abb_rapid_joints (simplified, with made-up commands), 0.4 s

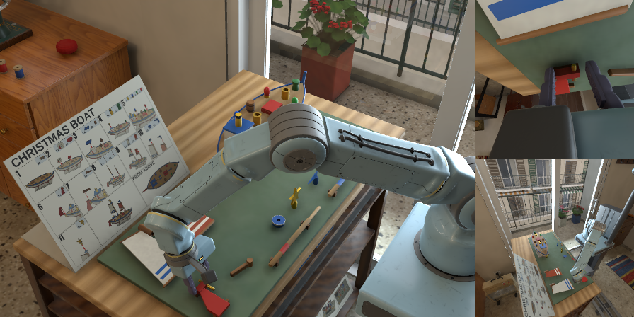R joints -43 59 -11 81 5 64 5, 494 365 33, -26 0 -97, -2 -100 1, 41. Torso joints 574. Base. Camera -31 942 1054, 44 -62 -65, -82 -57 0
MoveAbsJ [-43.2,59.4,-10.6,81.0,4.8,63.9,5.4], v10, fine, tool0;
g_MoveTo 40.6;
Set_torso [573.8];
Set_base [0.0,0.0,0.0];

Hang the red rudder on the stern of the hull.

g_MoveTo 20.6;
